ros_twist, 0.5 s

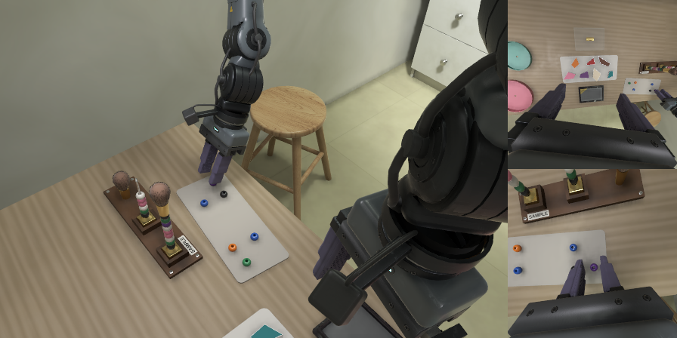R 210 -400 43, 39 -14 -91, -35 -94 0, 30. L 536 14 375, 4 -17 -98, -53 -84 12, 94. Base. Camera 753 34 759, -60 -36 -71, -52 86 0

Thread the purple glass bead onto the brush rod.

right_twist: {linear: {x: -0.001, y: -0.001, z: -0.042}, angular: {x: -0.01, y: 0.01, z: 0.00}}
right_gripper: {position: 0.030}
left_twist: {linear: {x: 0.000, y: 0.000, z: 0.000}, angular: {x: 0.00, y: 0.00, z: 0.00}}
left_gripper: {position: 0.094}
cmd_vel: {linear: {x: 0.000, y: 0.000}, angular: {z: 0.000}}
